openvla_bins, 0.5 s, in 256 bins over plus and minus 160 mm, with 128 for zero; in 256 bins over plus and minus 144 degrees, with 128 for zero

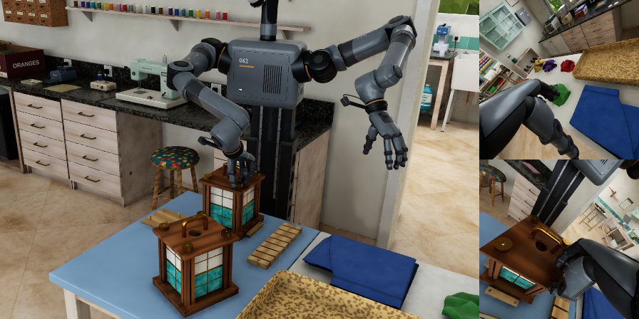R -3 72 1493, -3 93 36, 57 -28 77, 30, tips 17 23 124, 26 70 125, 6 70 124, -13 40 67. L 414 -6 1359, -3 92 38, -43 -36 83, 96, tips 17 13 122, 29 -106 123, 6 -107 125, -18 -107 121. Base. Camera 824, 3 -93 -37

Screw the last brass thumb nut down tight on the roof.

128 128 128 129 106 119 66 128 130 128 128 126 128 128 127 128 128 128 129 128 128 128 128 128 128 255 128 128 128 128 128 128 128 128 128 128 128 128 128 128 128
